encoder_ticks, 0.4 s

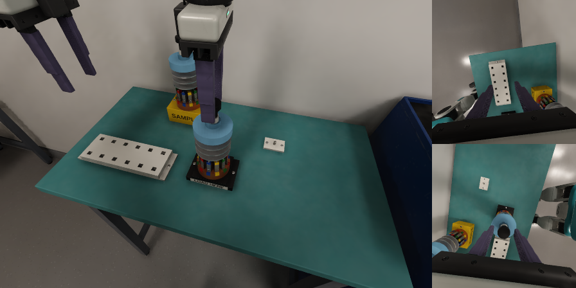R joints 131 -3 -119 71 139 -81 155, 453 39 226, 0 0 -100, -99 12 0, 56. L joints 114 47 -97 74 103 -104 -74, 524 340 228, 0 0 -100, 98 -19 0, 60. Torso joints 346. Base. Head 5 49. Camera 148 6 462, 66 5 -75, 8 -100 0
3542,2017,697,2859,3634,1123,3816,56,3340,2586,944,2889,3215,861,1207,60,346,0,0,2048,2101,2601

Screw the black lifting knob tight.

3588,2049,709,2851,3657,1068,3780,56,3341,2585,944,2890,3215,860,1208,60,346,0,0,2048,2101,2601
